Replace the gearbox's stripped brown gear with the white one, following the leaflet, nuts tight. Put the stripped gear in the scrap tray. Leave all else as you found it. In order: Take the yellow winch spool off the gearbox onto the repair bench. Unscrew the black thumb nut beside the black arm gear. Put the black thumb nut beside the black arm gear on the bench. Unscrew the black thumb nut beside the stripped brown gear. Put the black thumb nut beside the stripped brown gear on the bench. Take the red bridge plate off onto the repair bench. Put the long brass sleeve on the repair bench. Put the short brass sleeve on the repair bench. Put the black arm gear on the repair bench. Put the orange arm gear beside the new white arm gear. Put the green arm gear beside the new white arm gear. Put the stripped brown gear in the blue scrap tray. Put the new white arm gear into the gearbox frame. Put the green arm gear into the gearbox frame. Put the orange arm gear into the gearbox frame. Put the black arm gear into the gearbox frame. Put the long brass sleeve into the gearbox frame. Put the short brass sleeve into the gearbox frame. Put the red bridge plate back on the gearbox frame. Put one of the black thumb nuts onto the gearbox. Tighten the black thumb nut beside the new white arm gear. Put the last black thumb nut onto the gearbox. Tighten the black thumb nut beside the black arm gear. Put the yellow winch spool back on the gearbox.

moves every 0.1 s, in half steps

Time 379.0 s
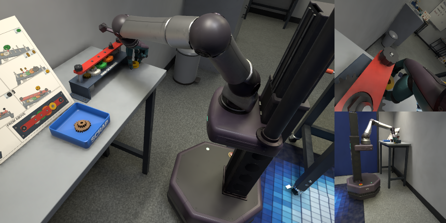C543 R478632465500600500536500593043t515518624i523575625m506576625r490540566l478539560e537555378

Rt500504500i500495500m500495500
Rt500504500i500495500m500495500
Rt500499500i501500500m500495500
Ri500501500m500495500
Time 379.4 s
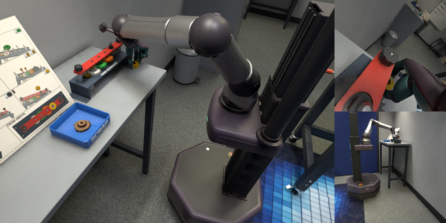C543 R478632465500600500536500593036t515519625i524571626m506570626r490540566l478539560e537555378

Rt500505499i500498499m500499499
Rt501513498i499494499m500498498r500500498l501501498
Rt501514498m500498498r500500497
R510496498t500509499l501501497
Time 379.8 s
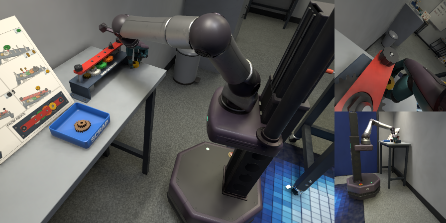C543 R478632465500600500536500593034t515522624i524571625m506570625r490540564l479540558e537555378

R521488494t500509498m500495499r500500497
R531478490500498500500i499494499r500500497l500500498
R530468486500494500500l500500498
R524464487500484500500t501510498r500500497l500500498
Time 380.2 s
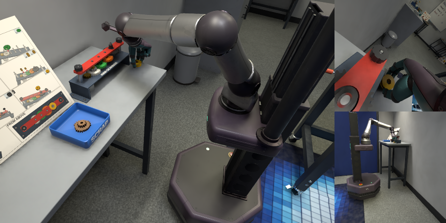C543 R481629463500600500535500594033t515521624i524571625m507569625r491540561l479540556e541553377

R516460488500470500500l500501498
R510458490500460500500t501511498r500500497l500501498
R506454491500454500500r499501498l500501498
R504450489500452500500i499494499l500501498
